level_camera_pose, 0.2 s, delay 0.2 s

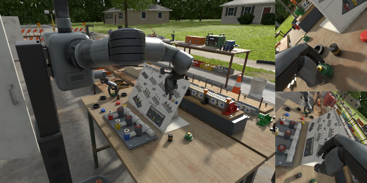R 165 358 815, 0 100 0, -10 0 100, 25, tips 17 26 124, 25 67 124, 6 67 125, -13 40 66. L -226 635 1450, 0 100 0, -96 0 -29, 34, tips 16 -19 124, 25 -69 125, 6 -70 125, -13 -40 67. Base. Camera 665, 0 39 92, 100 0 0
R541590454500600500490500600025t500500500i500500500m500500500r500500500 L443659612500600500404500471034t500500500i500500500m500500500r500500500 B500500500

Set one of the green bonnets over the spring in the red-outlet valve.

Rt500499500i500499500 L443656612500600500404500471017t501485497i500505499m500506498r500500495
